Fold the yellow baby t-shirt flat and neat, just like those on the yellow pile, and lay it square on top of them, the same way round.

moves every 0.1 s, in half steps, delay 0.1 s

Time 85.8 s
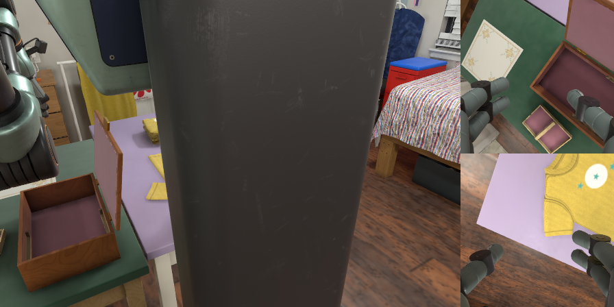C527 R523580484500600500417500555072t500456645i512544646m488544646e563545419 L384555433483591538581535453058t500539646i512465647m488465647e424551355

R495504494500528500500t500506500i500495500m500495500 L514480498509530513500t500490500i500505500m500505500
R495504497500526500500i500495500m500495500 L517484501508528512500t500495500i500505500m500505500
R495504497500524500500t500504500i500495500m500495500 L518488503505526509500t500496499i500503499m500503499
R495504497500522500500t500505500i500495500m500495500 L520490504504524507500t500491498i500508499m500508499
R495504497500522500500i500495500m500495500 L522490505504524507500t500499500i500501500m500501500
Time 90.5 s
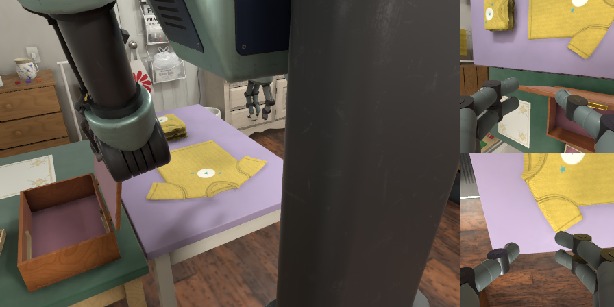C527 R521583482500600500453500588039t500472645i512527647m488527647e556552416 L426550445491585553542551425039t500529646i512472647m488472647e466552364

R478498490 B498489500
R481498493 B498490500
R482498494 B498491500
R484498493 B498492500
R489498494 B498493500
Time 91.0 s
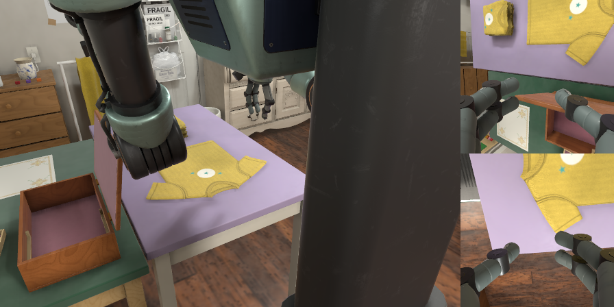C527 R521583483500600500453500588039t500472645i512527647m488527647e556551416 L432550446491585553542551425039t500529646i512472647m488472647e471552365

R492498494 B499495500
R493498495 B500497500
B500498500
hold
hold
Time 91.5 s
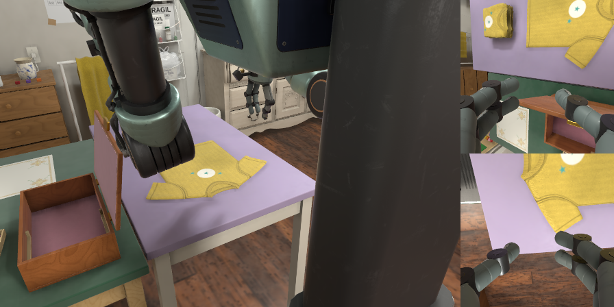C527 R521583483500600500453500588039t500472645i512527647m488527647e556551416 L434550447491585553542551425039t500529646i512472647m488472647e473552366

hold
hold
B499493500
B496479500
B494466500
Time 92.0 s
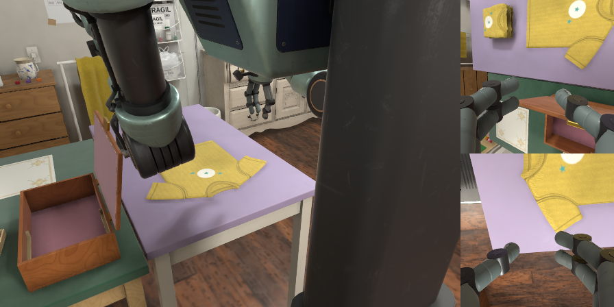C527 R523583483501600500453500588039t500472645i512527647m488527647e560551417 L436550448492584553542551425039t500529646i512472647m488472647e477552367

B493462500
B494469500
B497483500
hold
hold
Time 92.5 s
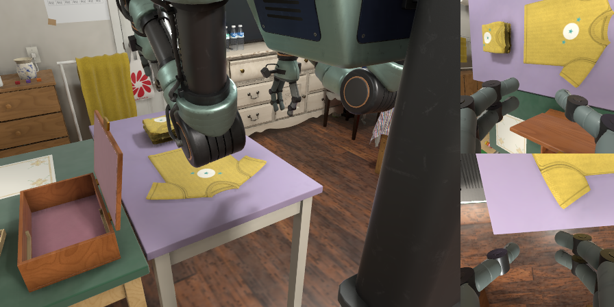C527 R540584489499600499453500588039t500472645i512527647m488527647e572551421 L453549453490585552541551425039t500529646i512472647m488472647e489552371

hold
hold
hold
hold
hold
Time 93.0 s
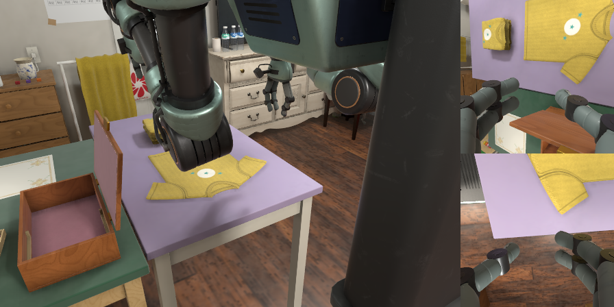C527 R537583488500600500453500588039t500472645i512527647m488527647e572551421 L450549452491584553542551425039t500529646i512472647m488472647e489552371

hold
hold
R492504497 L497512497497500497500
R490510498500500503500 L506522500496502495500
R489514499498500504500 L510530502495502494500
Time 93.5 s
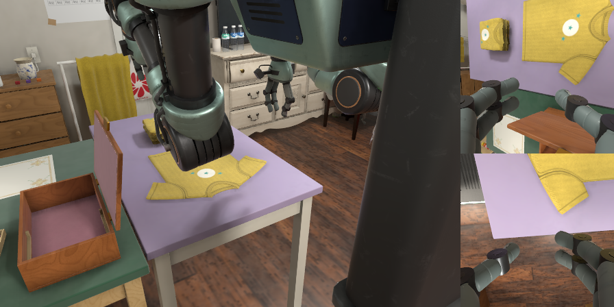C527 R535585488499600500453500588039t500472645i512527647m488527647e571551421 L450552452493586551542549424039t500529646i512472647m488472647e488552370

R486516499 L510536502493502492500
R482518500498500504500 L507542502492502491500
R479520500498500504500 L504546502492502491500
R477524498498500504500 L505550503491504489500
R477526498498500504500 L507552502489504491500
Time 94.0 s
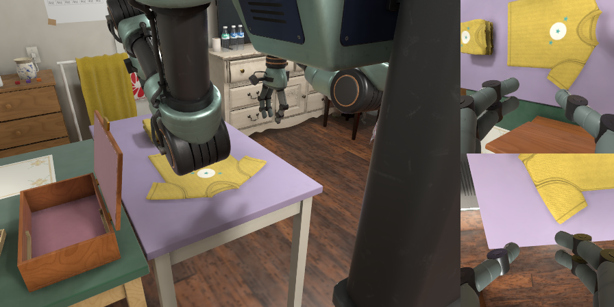C527 R530590488496600498453500588039t500472645i512527647m488527647e570550421 L452565453501589545544539419039t500529646i512472647m488472647e486553368

R477528498497500505500 L508556503488502492500
R479530500497500505500 L510560505486500493500
R479532500500500506500 L510562505486500496500
R479534500500498506500 L510564505486500496500
R480534499497498505500 L510564505485500497500
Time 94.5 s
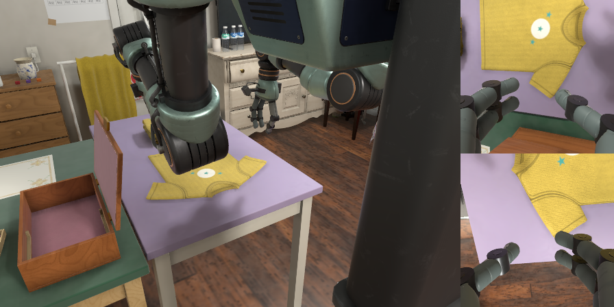C527 R523600488491600495452500588039t500472645i512527647m488527647e568549422 L454582455507594533546526415039t500529646i512472647m488472647e486552370

R479536500497500505500 L508566506485498497500
R480538499 L507568508485498497500
R480538499500500503500 L507566508485498497500
R480536499501500502500 L505562503485498497500
R482536497 L506562500484500500500
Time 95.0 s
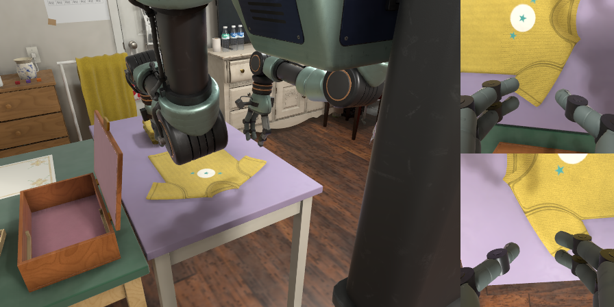C527 R517610488489599494452500588039t500472645i512527647m488527647e566548424 L456601457510598518547511413039t500529646i512472647m488472647e485550375

R485536497502500499500 L504562499487500503500
R487534498 L504558502490500503500
R487532498502500499500 L503554500491500505500
R487530498 L503548500492500507500
R490528498502500499500 L502546499494498505500
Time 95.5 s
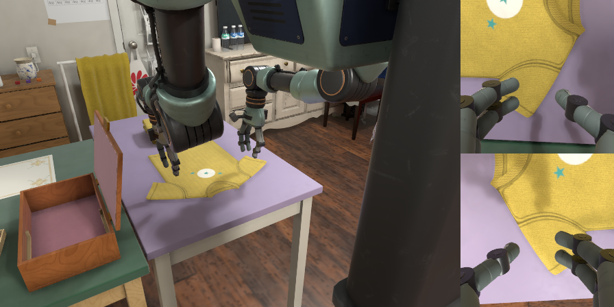C527 R513620488490599494452500588039t500472645i512527647m488527647e563545427 L456617457506600507547503412039t500529646i512472647m488472647e484547380

R493524498 L502542499493498504500
R495520497502500499500 L502534499493500504500
R496518498 L502526499
L500514497498500501500
R500500497 L500502497
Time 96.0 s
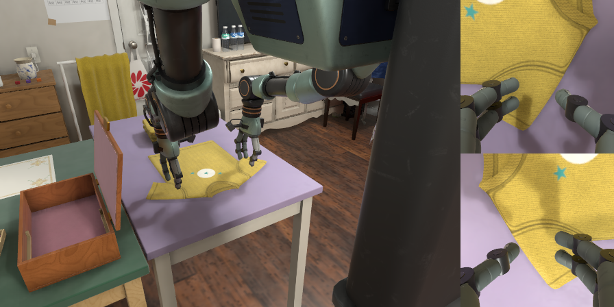C527 R512626488491599495452500588039t500472645i512527647m488527647e561543429 L456626457504600502547500412039t500529646i512472647m488472647e482545384

hold
L503498497
R502498499
R502504499502500499500 L503504500
R503510500 L503510500498500501500
